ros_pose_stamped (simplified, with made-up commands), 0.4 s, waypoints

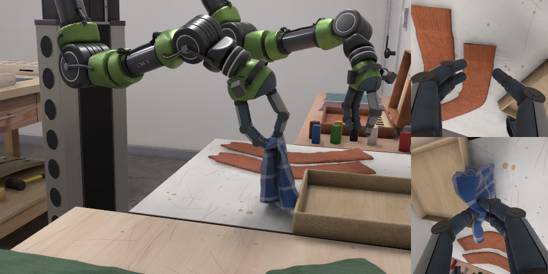R 680 -148 946, 33 14 -93, -86 -37 -36, 0, tips 0 -7 146, 12 5 147, -12 6 147. L 710 190 927, 0 0 -100, 83 -56 0, 39, tips 0 29 146, 12 -28 147, -12 -28 147. Base. Camera 1165 -890 1160, -64 73 -23, 75 66 1
right_pose: {position: {x: 0.6801, y: -0.1477, z: 0.9459}, orientation: {x: -0.820, y: 0.543, z: -0.101, w: 0.150}}
right_gripper: {position: 0.0000}
right_thumb: {thumb_x: 0.0000, thumb_y: -0.0068, thumb_z: 0.1461}
right_index: {index_x: 0.0115, index_y: 0.0049, index_z: 0.1472}
right_middle: {middle_x: -0.0115, middle_y: 0.0061, middle_z: 0.1473}
left_pose: {position: {x: 0.7098, y: 0.1904, z: 0.9268}, orientation: {x: 0.884, y: 0.467, z: 0.001, w: 0.001}}
left_gripper: {position: 0.0394}
left_thumb: {thumb_x: 0.0000, thumb_y: 0.0286, thumb_z: 0.1459}
left_index: {index_x: 0.0115, index_y: -0.0277, index_z: 0.1465}
left_middle: {middle_x: -0.0115, middle_y: -0.0281, middle_z: 0.1467}
base: {forward: 0.0000, left: 0.0000, turn_left: 0.000}

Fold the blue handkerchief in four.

right_pose: {position: {x: 0.6412, y: -0.1647, z: 0.9001}, orientation: {x: -0.796, y: 0.525, z: -0.167, w: 0.251}}
right_thumb: {thumb_x: 0.0000, thumb_y: 0.0113, thumb_z: 0.1366}
right_index: {index_x: 0.0115, index_y: -0.0096, index_z: 0.1405}
right_middle: {middle_x: -0.0115, middle_y: -0.0077, middle_z: 0.1406}
left_pose: {position: {x: 0.7100, y: 0.1904, z: 0.9265}, orientation: {x: 0.884, y: 0.467, z: 0.001, w: 0.001}}
left_gripper: {position: 0.0395}
left_thumb: {thumb_x: 0.0000, thumb_y: 0.0287, thumb_z: 0.1459}
left_index: {index_x: 0.0115, index_y: -0.0278, index_z: 0.1464}
left_middle: {middle_x: -0.0115, middle_y: -0.0282, middle_z: 0.1467}
base: {forward: 0.0000, left: -0.0002, turn_left: 0.000}
